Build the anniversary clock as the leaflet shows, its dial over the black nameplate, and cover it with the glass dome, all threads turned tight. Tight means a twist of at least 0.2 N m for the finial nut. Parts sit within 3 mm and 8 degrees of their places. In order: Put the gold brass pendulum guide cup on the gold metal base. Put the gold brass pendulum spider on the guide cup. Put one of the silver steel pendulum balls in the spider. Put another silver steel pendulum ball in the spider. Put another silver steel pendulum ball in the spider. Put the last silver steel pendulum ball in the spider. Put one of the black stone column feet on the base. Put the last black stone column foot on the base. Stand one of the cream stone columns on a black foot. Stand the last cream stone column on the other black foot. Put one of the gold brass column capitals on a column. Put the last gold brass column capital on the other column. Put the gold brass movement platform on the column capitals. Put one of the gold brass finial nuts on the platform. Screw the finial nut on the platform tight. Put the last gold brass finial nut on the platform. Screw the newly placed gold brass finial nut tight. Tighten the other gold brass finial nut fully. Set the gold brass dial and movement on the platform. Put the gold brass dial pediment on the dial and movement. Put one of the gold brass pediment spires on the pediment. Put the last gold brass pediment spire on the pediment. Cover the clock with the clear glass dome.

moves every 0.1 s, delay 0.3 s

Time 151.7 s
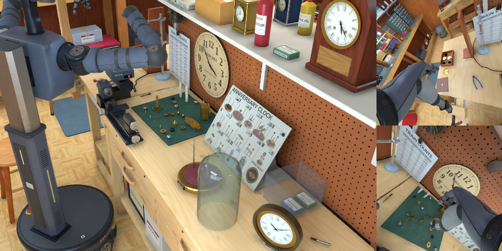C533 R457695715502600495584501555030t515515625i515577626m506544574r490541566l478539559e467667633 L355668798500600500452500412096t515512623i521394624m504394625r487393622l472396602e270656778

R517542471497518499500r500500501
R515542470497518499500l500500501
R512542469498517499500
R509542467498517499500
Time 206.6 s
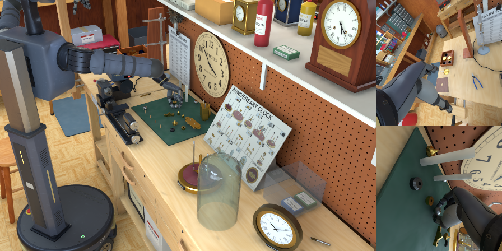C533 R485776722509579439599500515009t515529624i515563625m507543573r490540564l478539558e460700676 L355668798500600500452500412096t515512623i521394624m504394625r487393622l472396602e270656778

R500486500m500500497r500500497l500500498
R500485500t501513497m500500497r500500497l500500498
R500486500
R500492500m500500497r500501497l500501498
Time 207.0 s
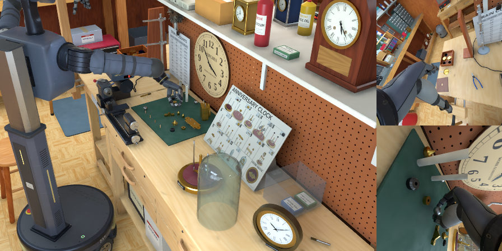C533 R485773722509579439599500515009t515529624i516562625m507543568r490540561l479540555e461699675 L355668798500600500452500412096t515512623i521394624m504394625r487393622l472396602e270656778

hold
Rm500500497l500501498
hold
R500499500m500501498r499501499l500501499
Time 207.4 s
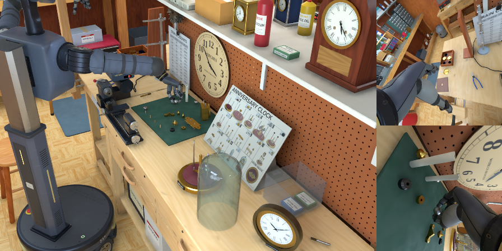C533 R485769722509579439599500515009t515529624i516562625m507544566r490541558l479540553e462697674 L355668798500600500452500412096t515512623i521394624m504394625r487393622l472396602e270656778

R500493500
R500487499
R500485497r500502499
R501485494500501500500
R503488488500502500500
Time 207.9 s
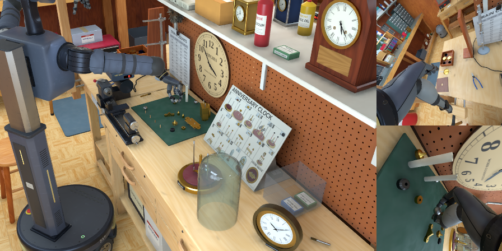C533 R485767722509579439599500515009t515529624i516562625m507544563r490542556l478542551e462697674 L355668798500600500452500412096t515512623i521394624m504394625r487393622l472396602e270656778

R504491481500503501500
R507490469500504501500
R510487458500506500500e510487463
R511485452500507500500
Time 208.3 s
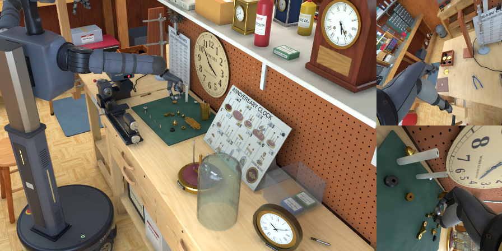C533 R486761718508579439599500513009t515529624i516562625m507545563r490543556l478542551e464694670 L355668798500600500452500412096t515512623i521394624m504394625r487393622l472396602e270656778

R511484450500507501500
R511484450500507501500
R512484451499507501500
R512485450499507501500
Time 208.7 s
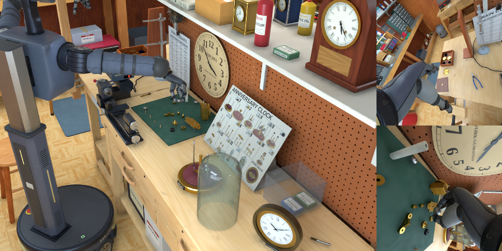C533 R490756700502579439600500504009t515529624i516562625m507545563r490543556l478542551e468689655 L355668798500600500452500412096t515512623i521394624m504394625r487393622l472396602e270656778

R511485450500507501500
R511485450500507501500
R511485450500507500500
R511485450499507500500
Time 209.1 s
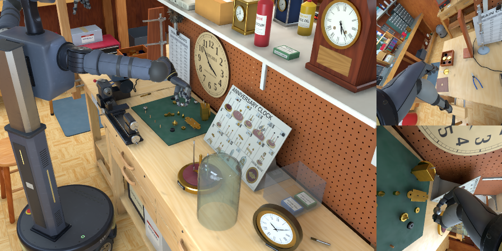C533 R495749677495579439600502494009t515529624i516562625m507545563r490543556l478542551e468684635 L355668798500600500452500412096t515512623i521394624m504394625r487393622l472396602e270656778

R512485450499507501500
R512485450500507501500
R511485449500507500500
R511486449500507500500e481495467
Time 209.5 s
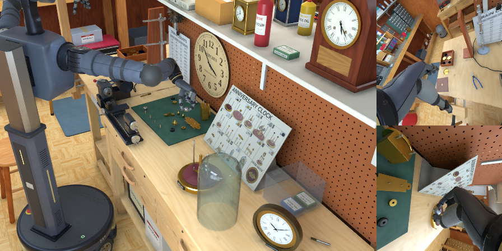C533 R499742655488579440599502483009t515529624i516562625m507545563r490543556l478542551e463680615 L355668798500600500452500412096t515512623i521394624m504394625r487393622l472396602e270656778

R512486450499507500500e480498470
R512486450500507500500
R511486449500507501500
R511486449500507501500
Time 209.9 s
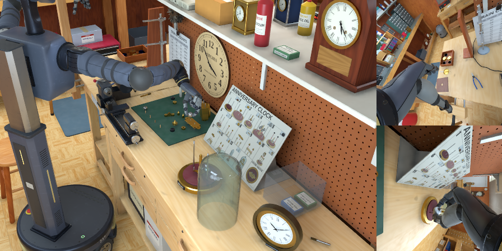C533 R504736633481579442596503472009t515529624i516562625m507545563r490543556l478542551e455676600 L355668798500600500452500412096t515512623i521394624m504394625r487393622l472396602e270656778

R511486450500506500500
R511487452500506500500
R510488455499506500500
R508491465499505500500e491501492
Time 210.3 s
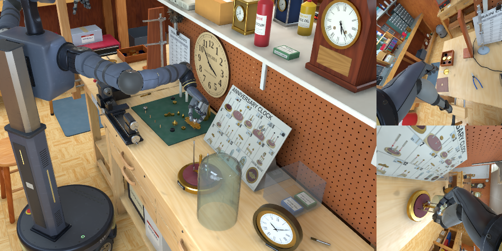C533 R510729607473579445592505461009t515529624i516562625m507545563r490543556l478542551e444674587 L355668798500600500452500412096t515512623i521394624m504394625r487393622l472396602e270656778

R506495476500503500500
R505500479500503500500
R504506479500503500500
R504522481500502500500
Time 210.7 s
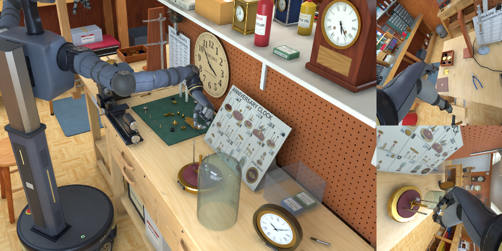C533 R513726593468579447589505455009t515529624i516562625m507545563r490543556l478542551e441674584 L355668798500600500452500412096t515512623i521394624m504394625r487393622l472396602e270656778

R504538484500502500500
R503548491
R501551496t502514496i502488496
R500545499500500499500
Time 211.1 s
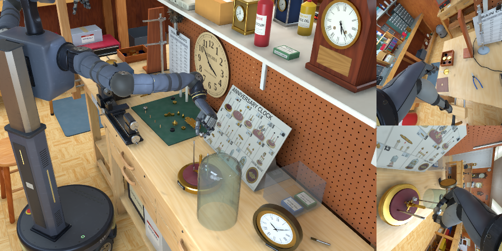C533 R515732584466579448587506451009t515529624i516562625m507545563r490543556l478542551e440674583 L354668798500600500452500412096t515512623i521394624m504394625r487393622l472396602e270656778

R499537500e510507509
R499528500
R500519501
R500510500
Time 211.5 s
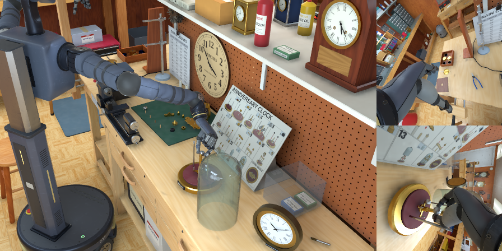C533 R515753582465578449587505450009t516529624i516562625m507545563r490543556l478542551e445676588 L355668798500600500452500412096t515512623i521394624m504394625r487393622l472396602e270656778

hold
hold
hold
hold
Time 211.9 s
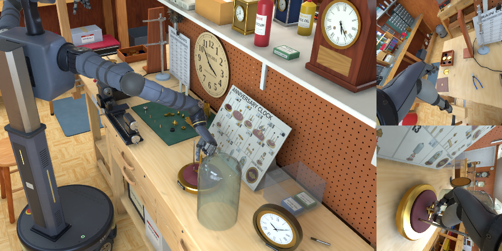C533 R515761582466579449587505450009t516529624i516562625m507545563r490543556l478542551e448677591 L355668798500600500452500412096t515512623i521394624m504394625r487393622l472396602e270656778

hold
R500501500
R500502499
R500502499
R500502500
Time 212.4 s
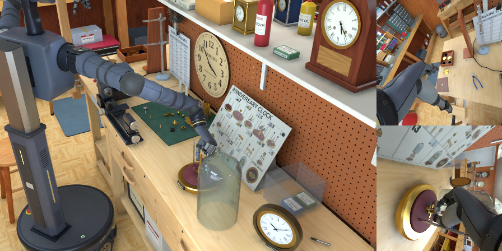C533 R515761582466579449587505450009t516529624i516562625m507545563r490543556l478542551e447677591 L355668798500600500452500412096t515512623i521394624m504394625r487393622l472396602e270656778

R500503500
R500503500
R500502500
R500502500
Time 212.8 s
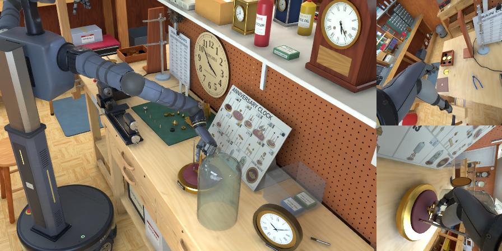C533 R515762582466579449587505450009t516529624i516562625m507545563r490543556l478542551e448678591 L355668798500600500452500412096t515512623i521394624m504394625r487393622l472396602e270656778

hold
hold
hold
R499503500
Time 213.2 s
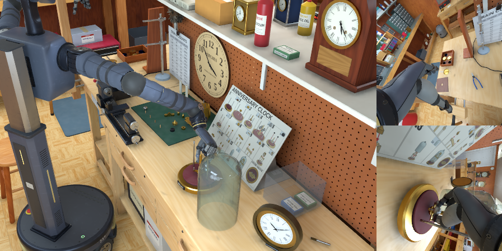C533 R515763582466579449587505450009t516529624i516562625m507545563r490543556l478542551e448678592 L355668798500600500452500412096t515512623i521394624m504394625r487393622l472396602e270656778

R499507500
R500508500
R500507500
R500504500
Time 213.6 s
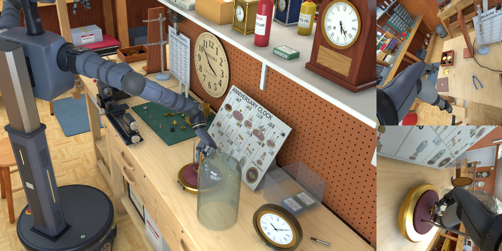C533 R515764582466579449587505450009t516529624i516562625m507545563r490543556l478542551e449678592 L355668798500600500452500412096t515512623i521394624m504394625r487393622l472396602e270656778

hold
hold
hold
Rt501511497i501491497
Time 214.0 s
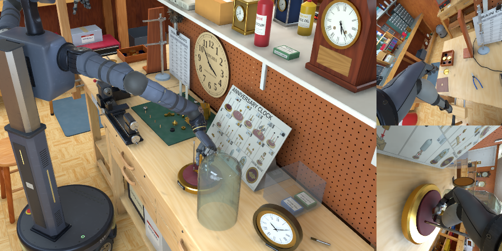C533 R515767582466579449587505450009t516529624i516562625m507545563r490543556l478542551e450678594 L355668798500600500452500412096t515512623i521394624m504394625r487393622l472396602e270656778

Rt500504499i500497499
Rt500499500i500501500
Rt500498500i500502500
Rt500496500i500503500
hold
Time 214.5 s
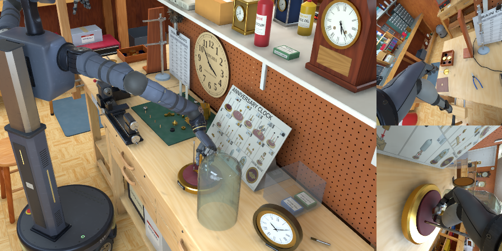C533 R515767582466579449587505450009t516529624i515563625m507545563r490543556l478542551e450678594 L355668798500600500452500412096t515512623i521394624m504394625r487393622l472396602e270656778

Rm500500501
Ri500502500m500499505r500500503l500500503
Rm500499506r500498506l501498505
Rt499499500i500502500m499500507r500496505l500499503
Rm499500506r500498505l501498505
Rm499500505r500501503
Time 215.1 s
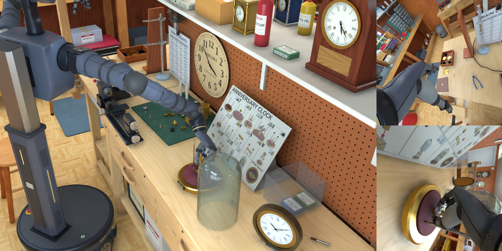C533 R515767582466579449587505450015t516525624i515567625m507544564r490543556l478542551e450678594 L355668798500600500452500412096t515512623i521394624m504394625r487393622l472396602e270656778

R500499500r500501503l501499504
R500492500m500500502r500500502l500500502
R500483500l500500501
R499473500r500499501
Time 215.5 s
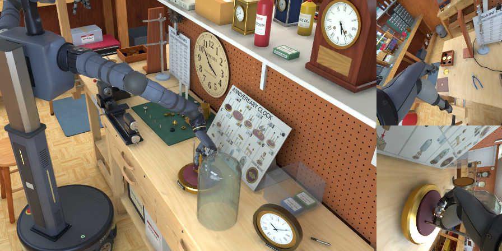C533 R515767582466579449587505450017t515524624i515569625m506543572r490541563l479539557e450678594 L355668798500600500452500412096t515512623i521394624m504394625r487393622l472396602e270656778

R499465500
R500456500e484497484
R499450501e485496486
R498448504501499500500e487496488
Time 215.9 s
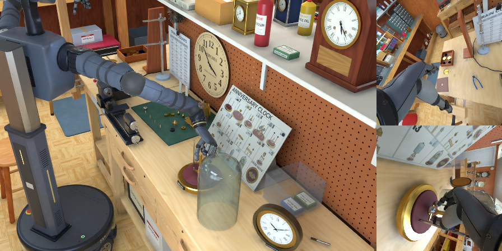C533 R515760582466579449587505450017t515524624i515569625m506543574r490541565l478539559e447677590 L355668798500600500452500412096t515512623i521394624m504394625r487393622l472396602e270656778

R498450509501498500500t500497500i500503500
R496461517502497500500
R494475522503495500500
R494489521503495500500
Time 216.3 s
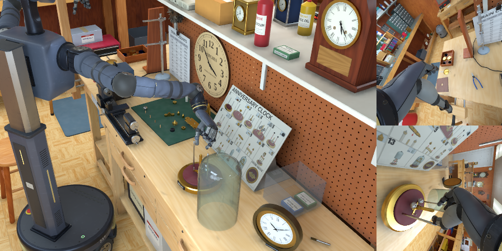C533 R515738583467579449587505451017t515524624i515569625m506543574r490540566l479539559e440675584 L355668798500600500452500412096t515512623i521394624m504394625r487393622l472396602e270656778

R495499519502496500500
R494505525504495499500
R490508535506493499500
R486509543507491499500
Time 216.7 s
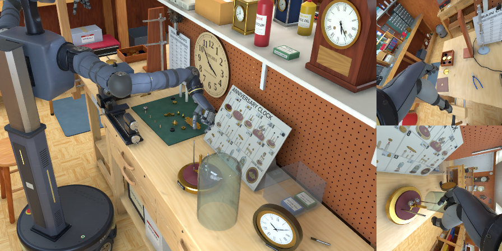C533 R513726592471582450590506458021t515521624i515572625m506543574r490540566l479539559e438674582 L355668798500600500452500412096t515512623i521394624m504394625r487393622l472396602e270656778

R484509548507489498500e501507500
R483510550508489498500
R482511549509489499500
R481512548508489500500
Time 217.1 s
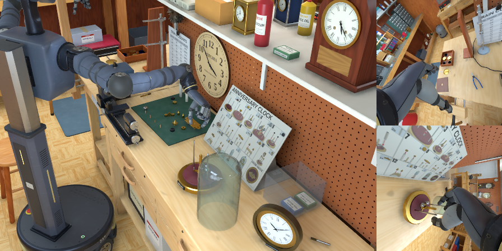C533 R509730606477586454594508468021t515521624i515572625m506543574r490540566l479539559e438674582 L355668798500600500452500412096t515512623i521394624m504394625r487393622l472396602e270656778

R479511547508489500500
R478511547509489500500
R477512546509489500500e508504506
R477512546508489500500e511504509
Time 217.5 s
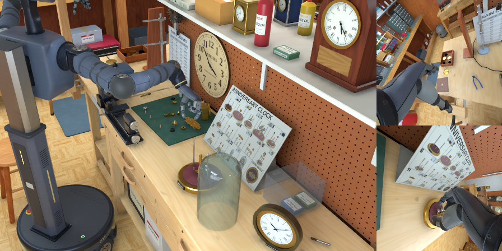C533 R502734628487591461599508485021t515521624i515572625m506543574r490540566l479539559e439676583 L355668798500600500452500412096t515512623i521394624m504394625r487393622l472396602e270655778

R476512546508489500500e512503511
R475512545509489501500e513502512
R474512544509489501500e514501513
R473512543508489501500e515501516
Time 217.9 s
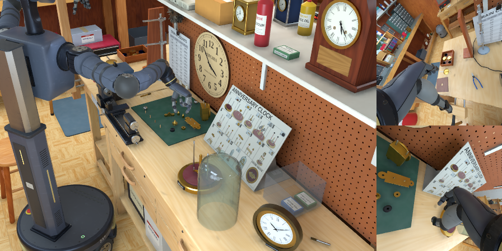C533 R492740649493595471600508503021t515521624i515572625m506543574r490540566l479539559e443677586 L355668798500600500452500412096t515512623i521394624m504394625r487393622l472396602e270656778

R472513542508488501500e515502518 Le500501501
R471513542508489501500
R471512542509489501500
R469514541508489502500
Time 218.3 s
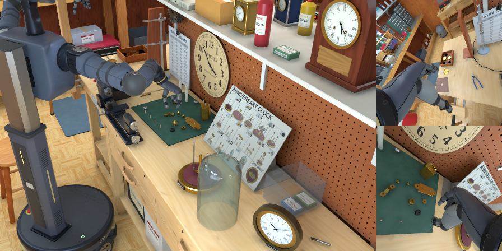C533 R480745669496598482597507521021t515521624i515572625m506543574r490540566l479539559e450678593 L355668798500600500452500412096t515512623i521394624m504394625r487393622l472396602e270656778

R469513540508489502500
R468513539508489502500
R468513539508489502500
R468513538508489502500
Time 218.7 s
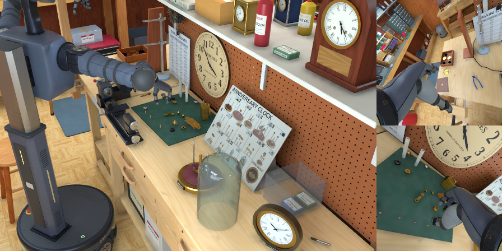C533 R467751688497600494592505539021t515521624i515572625m506543574r490540566l479539559e457679604 L355668798500600500452500412096t515512623i521394624m504394625r487393622l472396602e270656778

R470512535508490502500
R476509526506492502500
R484507517504494501500e505502519
R490509510
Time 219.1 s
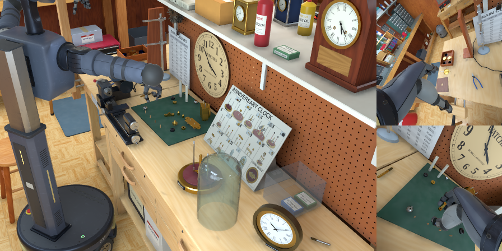C533 R453757706494600505584502554021t515521624i515572625m506543574r490540566l479539559e464681620 L355668798500600500452500412096t515512623i521394624m504394625r487393622l472396602e270656778

R494513507501499501500
R497515503501499501500
R499513502
R499508500
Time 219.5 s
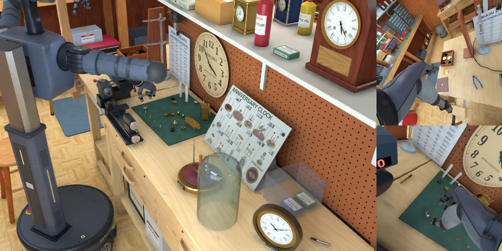C533 R445762715492599510579500562021t515521624i515572625m506543574r490540566l479539559e467684631 L355668798500600500452500412096t515512623i521394624m504394625r487393622l472396602e270656778

hold
hold
hold
R500506500
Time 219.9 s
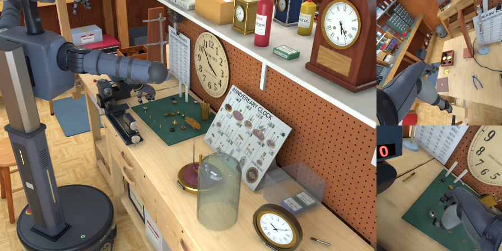C533 R444767716491599511578500562021t515521624i515572625m506543574r490540566l479539559e467685632 L355668798500600500452500412096t515512623i521394624m504394625r487393622l472396602e270656778

R500512500
R500515500
R499516500
R499514501
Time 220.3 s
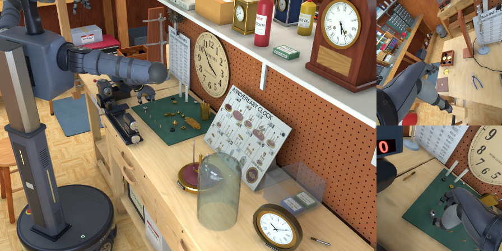C533 R444769716491599511578500562021t515521624i515572625m506543574r490540566l479539559e468686633 L355668798500600500452500412096t515512623i521394624m504394625r487393622l472396602e270656778

R499511501
R500506500
hold
R499500500
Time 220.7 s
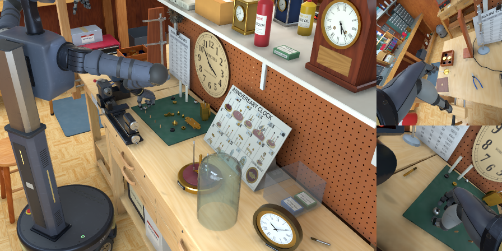C533 R444775716491599511578500562021t515521624i515572625m506543574r490540566l479539559e468689636 L355668798500600500452500412096t515512623i521394624m504394625r487393622l472396602e270656778

Rt500504500i499497500
Rt500505500
R500500500i500496500
Rt500504500i500496500
Rt500503500i500496500
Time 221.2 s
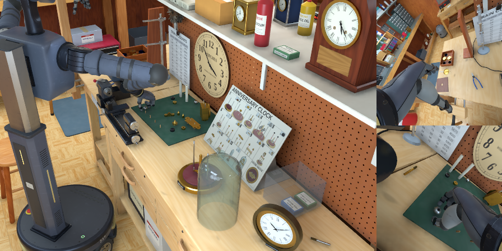C533 R444776716491599511578500562019t515523624i515571625m506543574r490540566l479539559e468689636 L355668798500600500452500412096t515512623i521394624m504394625r487393622l472396602e270656778

Rt500503500i500496500
Rt500503500i500496500
Rt500503500i500496500
Rt500501500i500495500
